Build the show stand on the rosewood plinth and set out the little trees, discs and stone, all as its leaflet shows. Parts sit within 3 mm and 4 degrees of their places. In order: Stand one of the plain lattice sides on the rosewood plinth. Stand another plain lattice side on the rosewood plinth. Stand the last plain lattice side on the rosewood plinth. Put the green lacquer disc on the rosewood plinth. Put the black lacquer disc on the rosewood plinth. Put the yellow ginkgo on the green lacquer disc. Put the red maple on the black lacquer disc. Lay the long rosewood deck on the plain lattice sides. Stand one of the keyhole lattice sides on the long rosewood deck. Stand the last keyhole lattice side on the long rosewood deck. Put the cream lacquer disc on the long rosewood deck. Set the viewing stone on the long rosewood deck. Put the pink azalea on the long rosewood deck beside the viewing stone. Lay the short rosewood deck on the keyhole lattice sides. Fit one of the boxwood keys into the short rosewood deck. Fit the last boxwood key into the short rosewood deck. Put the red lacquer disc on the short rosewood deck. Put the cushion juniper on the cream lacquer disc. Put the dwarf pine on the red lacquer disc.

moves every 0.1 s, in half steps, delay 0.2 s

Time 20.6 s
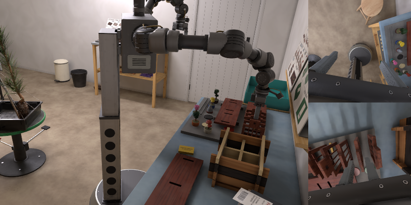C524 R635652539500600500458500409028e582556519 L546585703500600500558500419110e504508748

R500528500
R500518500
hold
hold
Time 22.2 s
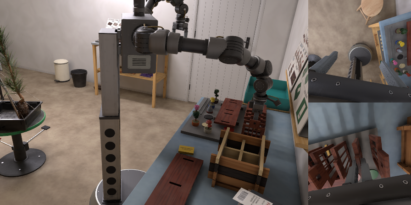C524 R635659539500600500458500409009e582560521 L546585703500600500558500419110e504508748

R498458499
R498436500
R498418500
R500400500
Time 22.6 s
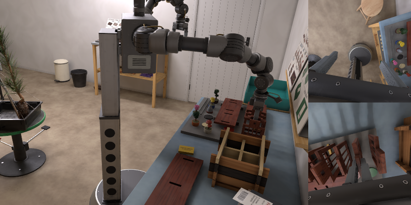C524 R635651539501600500458500409009e582555518 L546585703500600500558500419110e504508748

R498396500
R500394500
R498404500
R500418500
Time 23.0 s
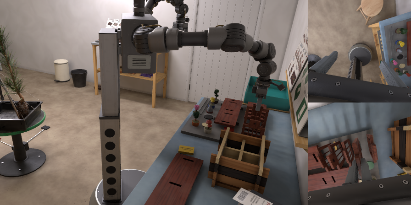C524 R635633539501600500458501409009e580542516 L546585703500600500558500419110e504508748

R500436502
R500456500
R500472500
R500488498
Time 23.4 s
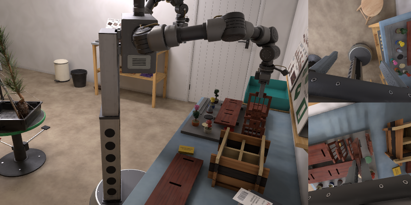C524 R635617539501600500458500409009e578534517 L546585703500600500558500419110e504508748

hold
hold
hold
B500500496
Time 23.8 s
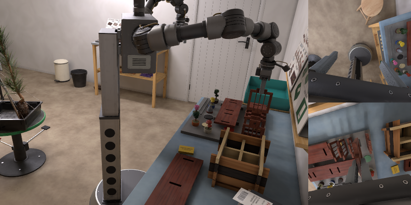C524 R635616539501600500458500409009e578533517 L546585703500600500558500419110e504508748

B500500486
B499500472
R499500496 B499500456
R498500492 L502498493 B499500443
B499500434
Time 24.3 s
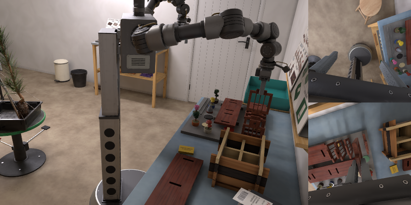C524 R629616528500600500452500412009e571533510 L553586698500600499552499415110e513508745

B499500428
B499500423
R498498500 B499500423
L498500500 B498500427
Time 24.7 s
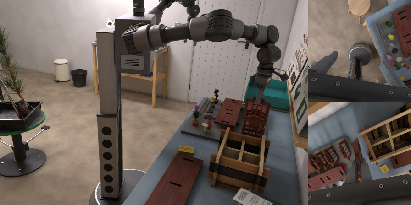C524 R610616495500600500435500424009e549533490 L570585677500600500534500406110e540508732

B498500433
B499500442
R500498502 B500500455
R503498505 L501500504 B500500468
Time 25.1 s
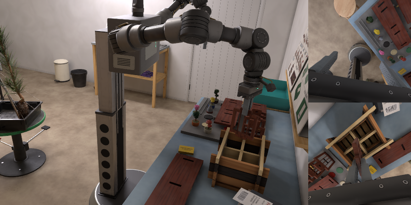C524 R588616472501600500423500436009e525533476 L580585658500600500517500402110e563508715

L501500506 B499500484
R504498507 L500500508
hold
hold
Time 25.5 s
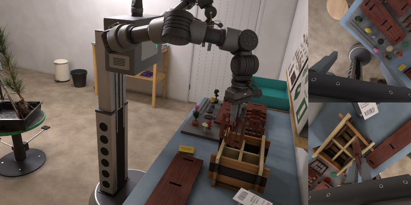C524 R577616463501600500418500443009e517533473 L584585649500600500509500400110e569508709

hold
hold
hold
hold
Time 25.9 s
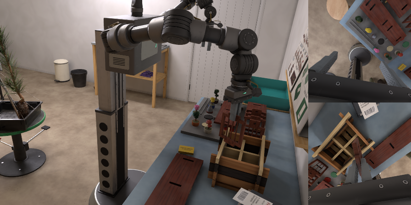C524 R577616463500600500418500443009e517533473 L584585650500600500510500400110e569508710

hold
R490496494500498500500
R479492483500496500500
R457492461500490500500
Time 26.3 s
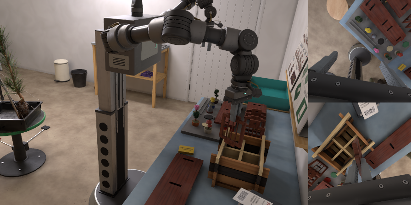C524 R577616463500600500418500443009e517533473 L584585650500600500510500400110e569508710

R436492444500486500500
R418494430500482500500
R411492426500482500500
R408492424500480502500
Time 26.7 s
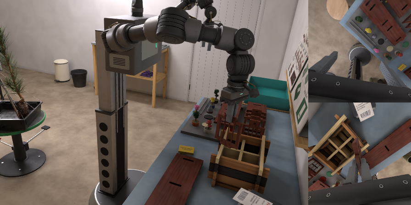C524 R568614455501600500422500437009e506531465 L584585650500600500510500400110e569508710

R410492424500480502500
R412496423500480500500
R409500420500480500500
R408510422500480500500e429498473
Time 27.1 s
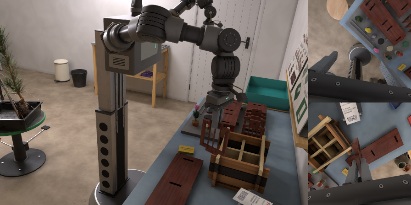C524 R549613439500600500433500426009e491530456 L584585650500600500510500400110e569508710

R410522424500480502500e436506477
R416542429500480500500e444522475
R423558433500482500500e450544474
R433576441498486500500e456562474
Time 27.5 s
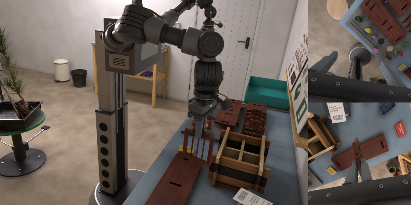C524 R531617424500600501444501417009e478531451 L583585650500600500510500400110e569508710

R439584447498488500500e465566478
R442588451498488500500e473566482
R447584454500488500500e478562487
R455572460500488500500e481558488
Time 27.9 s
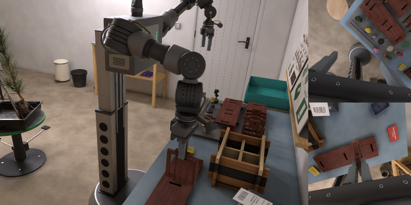C524 R520631414500600500451500413009e471544447 L584585650500600500510500400110e569509710

R461560467500490500500e487548491
R474540478
R484526486
R494510493498498500500
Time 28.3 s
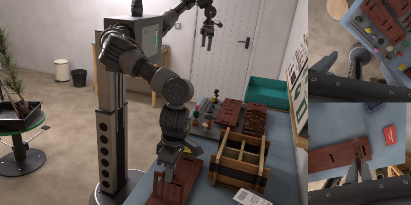C524 R511645406500600501458500409009e469553445 L584585650500600500510500400110e569508710

R498502499
hold
hold
hold
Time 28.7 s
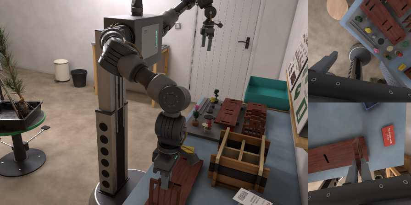C524 R510647405500600500459499409009e469554445 L584585650500600500510500400110e569508710

R493510504
R485518506501500498500
R477530508e470524495
R477532508
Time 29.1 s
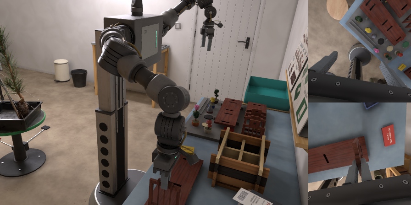C524 R509649406500600500459500409009e467555445 L584585650500600500510500400110e569508710

R483530506500502500500
R495522503
R500518500
R502516500
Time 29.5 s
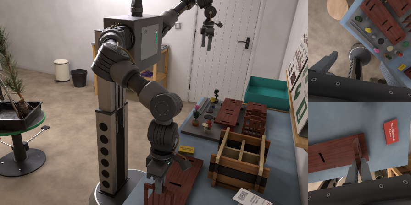C524 R505654407501600500458501409009e464559444 L583585650500600500510500400110e569508710

R500516502
R500516502
hold
hold
